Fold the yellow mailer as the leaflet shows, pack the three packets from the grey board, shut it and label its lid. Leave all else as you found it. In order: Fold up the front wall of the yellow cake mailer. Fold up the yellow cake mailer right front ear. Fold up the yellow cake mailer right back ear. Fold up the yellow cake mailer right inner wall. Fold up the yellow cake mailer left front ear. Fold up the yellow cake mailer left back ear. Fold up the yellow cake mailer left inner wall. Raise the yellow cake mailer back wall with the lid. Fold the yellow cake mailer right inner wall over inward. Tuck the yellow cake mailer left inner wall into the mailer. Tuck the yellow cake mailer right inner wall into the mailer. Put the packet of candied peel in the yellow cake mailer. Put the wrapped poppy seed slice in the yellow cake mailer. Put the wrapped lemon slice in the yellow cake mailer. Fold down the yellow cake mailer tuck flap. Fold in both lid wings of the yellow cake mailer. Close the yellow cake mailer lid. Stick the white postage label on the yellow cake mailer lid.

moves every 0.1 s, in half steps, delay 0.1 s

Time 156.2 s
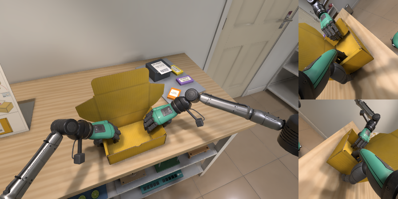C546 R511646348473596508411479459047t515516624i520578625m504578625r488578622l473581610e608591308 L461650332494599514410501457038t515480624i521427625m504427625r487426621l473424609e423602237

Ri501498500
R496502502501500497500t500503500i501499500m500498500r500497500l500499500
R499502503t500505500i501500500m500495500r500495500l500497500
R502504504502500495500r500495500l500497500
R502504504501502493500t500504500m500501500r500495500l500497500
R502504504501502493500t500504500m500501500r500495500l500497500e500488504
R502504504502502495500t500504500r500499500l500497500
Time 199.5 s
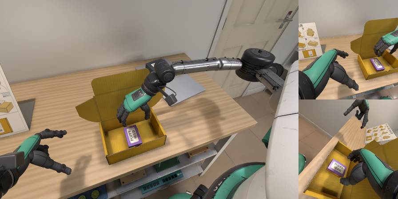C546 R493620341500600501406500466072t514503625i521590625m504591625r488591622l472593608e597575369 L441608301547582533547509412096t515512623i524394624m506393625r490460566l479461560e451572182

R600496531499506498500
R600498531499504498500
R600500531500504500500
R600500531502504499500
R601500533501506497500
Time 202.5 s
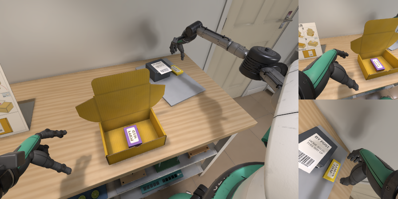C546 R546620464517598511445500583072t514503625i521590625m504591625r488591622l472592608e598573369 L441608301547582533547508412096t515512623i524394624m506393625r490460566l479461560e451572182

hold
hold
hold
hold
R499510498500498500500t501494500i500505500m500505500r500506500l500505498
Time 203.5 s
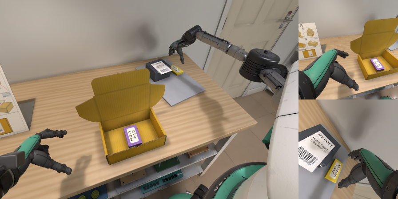C546 R545626464517598512442500581096t515489623i521606624m504606625r488604621l473601604e599576369 L441608301547582533547509412096t515512623i524394624m506393625r490460566l479461560e451572182

R499560498t500497498e491516499
R500560500
R500548500
R500536500
R500526500
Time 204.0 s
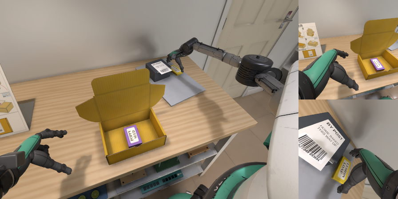C546 R545641463517598512441500581096t515481619i521613620m504613622r488613618l472610598e596581368 L441608301547582533547509412096t515512623i524394624m506393625r490460566l479461560e451572182

R502526499
R500526500
R500526500
R500514500
R500504500
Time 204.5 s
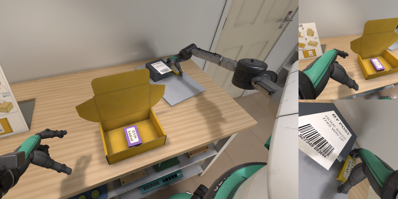C546 R545649463517598512441500581096t515481619i521613620m504613622r488613618l472610598e593584367 L441608301547582533547509412096t515512623i524394624m506393625r490460566l479461560e451572182

hold
Rm500501500
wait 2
R500494500t500504503i500496503m500496503r500495503l500492505
R500486500
R500488500t500505503i500494504m500495503r500494503l500493504
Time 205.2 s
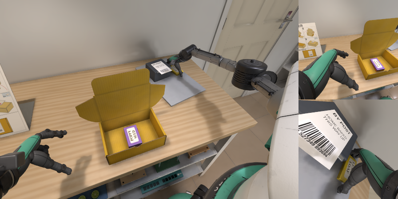C546 R545648463516598513441499581096t515481619i521613620m504613622r488613619l472608600e594584367 L441608301547582533547509412096t515512623i524394624m506393625r490460566l479461560e451572182

Rt500506502i500492503m500494501r500494501l500496502
Rt500506502i500493503m500494501r500494501l500495503
Ri500495502m500495501r500495500l500494503
Ri500501500m500495501r500494500l500495502
Rt500497499m500495500
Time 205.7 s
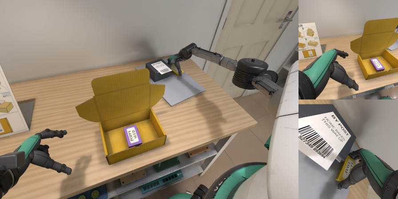C546 R545647463517598512441500581096t515489623i521602625m504604625r488603622l472595607e594584368 L441608301547582533547509412096t515512623i524394624m506393625r490460566l479461560e451572182

Rr500495500l500495501
Rm500496500r500494500l500495501
Rm500495500l499497500
Rm500495500r500494500l499500499
Rm500495500r499500500l499503498
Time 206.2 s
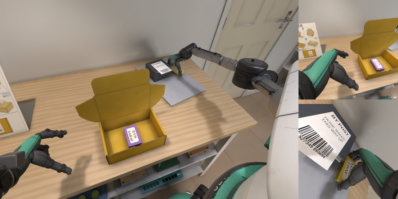C546 R545647464517598512441500581096t515486622i521604625m504597625r488595621l474583611e594584368 L441608301547582533547509412096t515512623i524394624m506393625r490460566l479461560e451572182

Rm500495500r500501500l499503498
Rt500502501i500498501m501500500r500499500l499507498
Rt500507502i500496501m500499500l499512496
Rt500511503i500494502m500499500
Rm500498500r500498500
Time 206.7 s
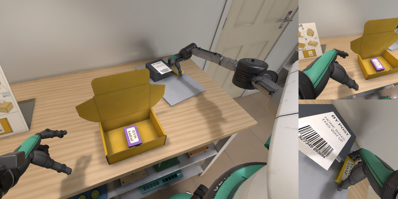C546 R545647463517598512441500581096t515486622i521599626m504595625r488594621l473588609e594584368 L441608301547582533547509412096t515512623i524394624m506393625r490460566l479461560e451572182

Rt499511503i500497500m500493500r500497501l499504499
R500496500i500496500l499501500
R500486500
R500474500i500499500r500498500
R502462499
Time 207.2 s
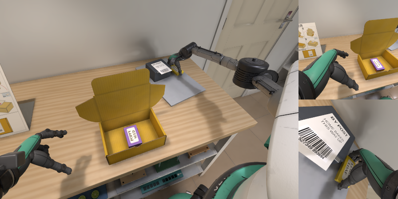C546 R545645464517598512441500581093t516488623i521596626m504595625r487594622l472592608e594583368 L441608301547582533547509412096t515512623i524394624m506393625r490460566l479461560e451572182

R499454498
R500438500
R500422500
R499412498
R501414491500498500500e520462502
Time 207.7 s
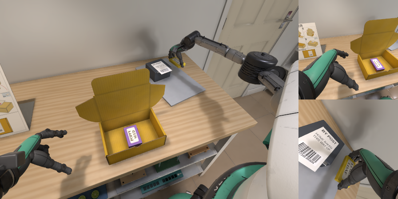C546 R545629463517598512441500581093t516488623i521597626m504595625r487595622l472592608e598578368 L441608301547582533547509412096t515512623i524394624m506393625r490460566l479461560e451572182

R503434460500488500500
R507460425499476498500
R511484402498470501500
R510498391498466501500
R509504388498466501500
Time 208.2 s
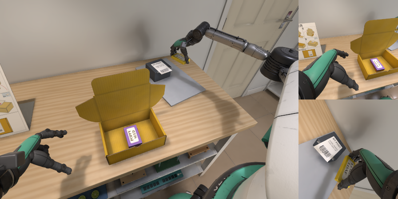C546 R546617447514598516428499569093t516488623i521597626m504595625r487595622l472592608e616572366 L441608301547582533547509412096t515512623i524394624m506393625r490460566l479461560e451573182

R507504388498466501500t497510503r501497500
R507504388497466499500
R507504388496464500500
R508504390496464502500
R510504389498466501500
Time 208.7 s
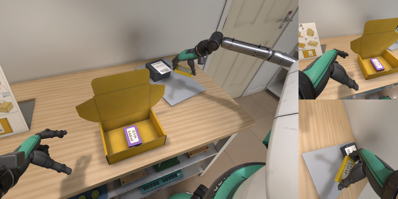C546 R548618417509598520409500542093t515487623i521597626m504595625r488595621l472592608e636571356 L441608301547582533547509412096t515512623i524394624m506393625r490460566l479461560e451573182

R510502389498466501500
R508502390497466499500t499510503
R508502390497466499500
R508502390498464501500
R507502393498460501500
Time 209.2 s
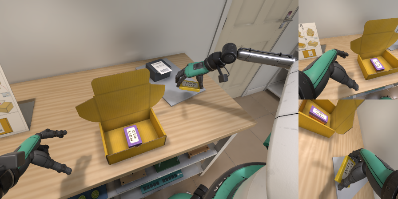C546 R550618388503598522401500512093t515487623i521597626m504595625r488595621l472592608e649568345 L441608301547582533547509412096t515512623i524394624m506393625r490460566l479461560e451573182

R504502396498456501500e522498471
R491502406496456502500e508506488
R472500418498460501500
R447502438497474499500t500509503
R426500453497488499500
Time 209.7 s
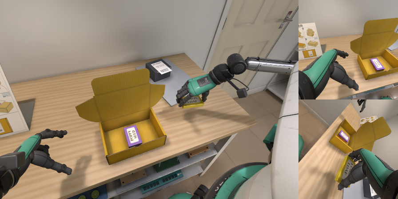C546 R547619363495598521403500475093t515487623i521597626m504595625r488595621l472592608e654567340 L441608301547582533547509412096t515512623i524394624m506393625r490460566l479461560e451572182

R416500462
R417500463500496500500
R417500463
R417500463501496502500
R417500463501496502500
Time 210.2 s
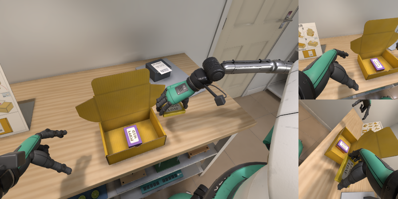C546 R524619352495598520404501471093t516487623i521597626m504595625r488594621l472592608e635571357 L441608301547582533547509412096t515512623i524394624m506393625r490460566l479461560e451572182

R417500463501496502500
R418500465500496500500e406508534
R418500465500496500500e402504526
R417500463501496502500t497509502i501499500r500497501e404506519
R420502465501496502500
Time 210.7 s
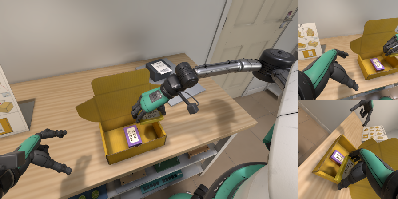C546 R502619343494598520406501467093t516487623i521597626m504595625r488594621l472592608e610574367 L441608301547582533547509412096t515512623i524394624m506393625r490460566l479461560e451572182

R428514470501496502500
R442530475
R468552485t499509503r500499500
R491564495
R502558499
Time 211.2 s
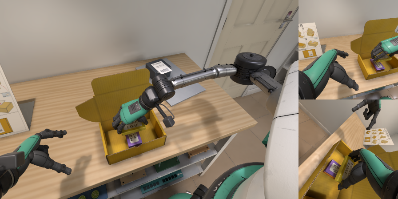C546 R486628336493598520406500465093t515487623i521596626m504595625r488594622l472592608e590579368 L441608301547582533547509412096t515512623i524394624m506393625r490460566l479461560e451573182

R503546501
R502536499
R502528499
R500524500e499502498
R501522502
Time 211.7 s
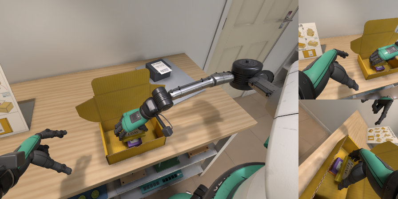C546 R487639336493598520406500465093t515487623i521596626m504595625r488595622l472592608e591584367 L441608301547582533547509412096t515512623i524394624m506393625r490460566l479461560e451573182

R500512500
hold
R502504499t501509503i499499500r500498500
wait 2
Rt501505501m500497500r500499500
Rt499500500i501500500m501500500r500501500
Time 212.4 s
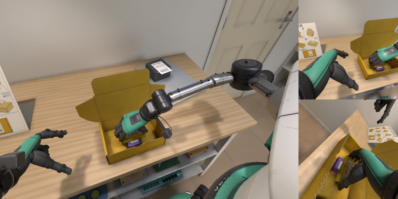C546 R487641336493598520406500465093t515487623i521596626m504595625r487595622l472592608e590584367 L441608301547582533547509412096t515512623i524394624m506393625r490460566l479461560e451572182

Rt500499499i501501500m500501500l500501500
Rt500498499i501502500m500502500r500502500l500502499
Rt500498499i500503500m500502500r500503500l500503499
Rt500497498i500503500m500503500r500503500l500504498
Rt500496498i500508498m500509500r500509500l499509496
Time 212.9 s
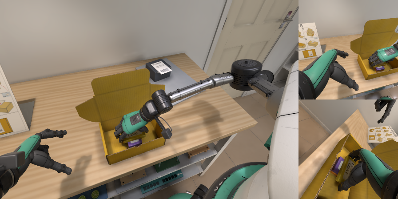C546 R487642336493598520406500465096t514485621i522599626m504597625r487598622l473592608e590585367 L441608301547582533547509412096t515512623i524394624m506393625r490460566l479461560e451572182

Rt501499499i500507498m500511499r500511499l500510495
Rt501502501i499506498l499512494
Rt501504502
R500484500l499506496
R500456500
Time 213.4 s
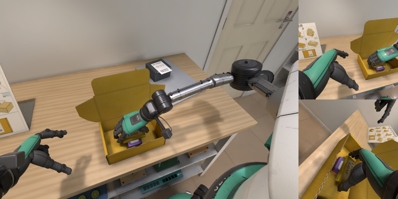C546 R487641336493598520406500465096t515485621i521607624m504608624r487609621l472605602e591585367 L441608301547582533547509412096t515512623i524394624m506393625r490460566l479461560e451572182

R500432500
R500420500
R502424499500502500500
R504430498499510503500
R504440498498524505500
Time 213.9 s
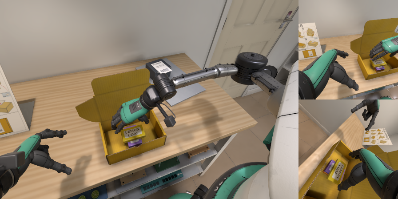C546 R487623336492598520406499467096t515486622i521607624m504608624r487609621l472603603e591578368 L441608301547582533547509412096t515512623i524394624m506393625r490460566l479461560e451572182

R506452498497538508500e501480502
R507462495498546510500e496484502
R508464494498550512500e492490501
R510464493498550512500e485492500
R510464493498550512500e475490498
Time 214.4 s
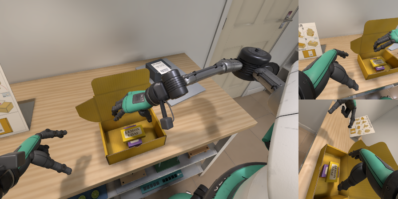C546 R489611335491597521401490505096t516486622i521607624m504608624r487609621l472603603e591574369 L441608301547582533547509412096t515512623i524394624m506393625r490460566l479461560e451572182

R508462494498550512500e469488498
R508464494496550510500e461486495
R508466494496550510500
R508462494498550510500
R510462493498550510500
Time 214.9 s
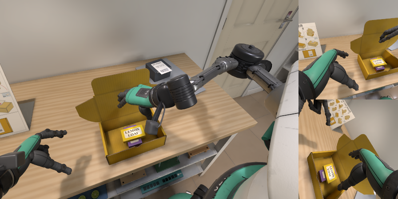C546 R492601334490597522415480550096t516486622i521607624m504608624r487609621l472603603e582571368 L441608301547582533547509412096t515512623i524394624m506393625r490460566l479461560e451572182

R510464493498550510500e448462485
R508464494498550512500e451442482
R508464494498550512500e456432479
R508466494498548510500e463436479
R507468497499542507500e470432476
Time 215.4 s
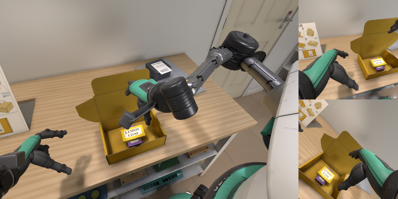C546 R494591332490597524450475583096t516486622i521607624m504608624r487609621l472604603e570560364 L441608301547582533547508412096t515512623i524394624m506393625r490460566l479461560e451572182

R506476498500530504500e484438478
R504488498499514503500e495464487
hold
R501498502500500500500
hold
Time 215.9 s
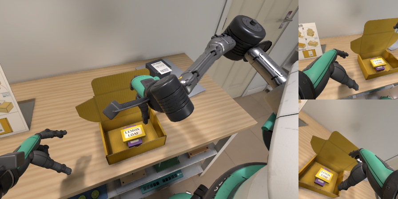C546 R495587332491597524466474590096t516486622i521607624m504608624r487609621l472604602e566548360 L441608301547582533547509412096t515512623i524394624m506393625r490460566l479461560e451572182

hold
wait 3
R496500500l499503498 L498500501 B499500499
R492500501500498500500 L496500500500498500500 B497501496
R488500503 L491498499 B495501494
R484498504500496500500 L488498497500496500500 B493502492
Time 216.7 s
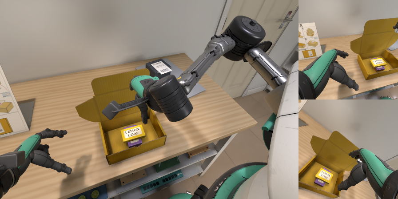C546 R495588332491597524466474590096t516486622i521607624m504608624r487609621l472604602e566548359 L441608302547582533547508412096t515512623i524394624m506393625r490460566l479461560e451572182

R481498506 L486498497500496500500 B491503490
R477498508501494502500 L484500498500494500500 B489503487
R473498509501494502500 L480500498500494500500 B487503486
R472500512500494500500 L478500499500494500500 B486504485
R472500512500494500500 L478498499500494500500 B486504484
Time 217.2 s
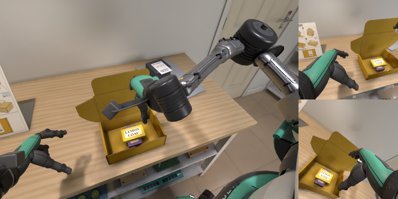C546 R495588332491597525466474590096t516486622i521607624m504608624r487609621l472604602e572549354 L441608301547582533547508412096t515512623i524394624m506393625r490460566l479461560e450573182

R467500510500492500500 L475498498500494500500 B485504483
R466500512500492500500 L474500500501492502500 B485504482
R468500511501494502500 L476500499501492502500 B485505482
R470498511501494502500 L478500499500494500500 B486504483
R470500511500494500500 L476500499500494500500 B486504485
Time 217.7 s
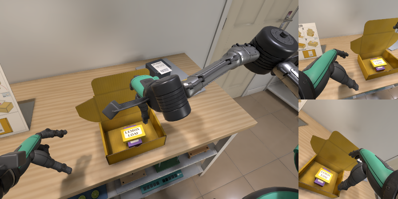C546 R495588332491597525466474590096t515486622i521607624m504608624r487609621l472605602e579550344 L441608302547582533547509412096t515512623i524394624m506393625r490460566l479461560e449573182

R472500512498494501500e491496495 L478500499500494500500 B487504486
R476500510499494503500 L482498499500494500500 B488504487
R479498507501494502500 L484498498 B490503488
R483500507 L485500500500496500500 B492502490
R488500507500498500500 L490500502 B494501493
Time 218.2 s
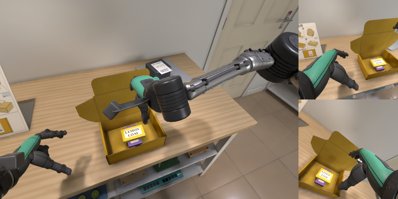C546 R495588332491597524466474590096t515486622i521607624m504608624r487609621l472605602e585550336 L441608301547582533547509412096t515512623i524394624m506393625r490460566l479461560e448573181

R492500506500498500500 L494502502 B496501495
L498500501500498500500
hold
hold
Rl500502499
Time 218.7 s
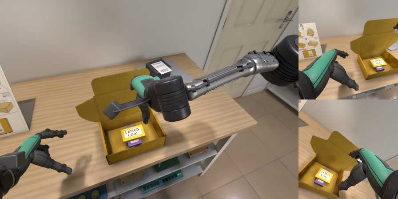C546 R495588332491597525466474590096t515486622i521607624m504608624r487609621l472605602e586550334 L441608301547582534547509412096t515512623i524394624m506393625r490460566l479461560e448573181

hold
hold
hold
hold
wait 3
R493478520t500503502i500496502m500496501r500496501l500496503 Lt500497501i500503501m500504500
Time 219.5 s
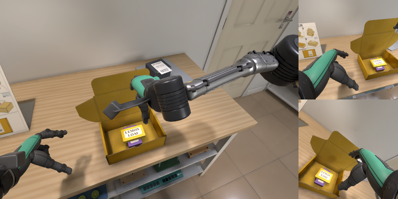C546 R495588332491597524466474590096t515486622i521607624m504608624r487609621l472607601e586550334 L441608301547582534547509412096t515512623i524394624m506393625r490460566l479461560e448573181

R485454541500498500500t500508503i500490502m500491501r500490501l500492505 Lt500491501i500509501m500509500
R479436557t500511503i500488502m500488501r500488501l500490505 Lt500488501i500511501m500512500
R476430567t500512501i500490500m500488500r500488500 Lt500489501i500512500m500512500
R474440572501498502500t500512500i500490500m500488500r500488500l501494503 Lt500489500i500511500m501512500
R473456574t499510500i500490500m500488500r500488500l500499501e491490493 Lt500488500i500511500m501512500
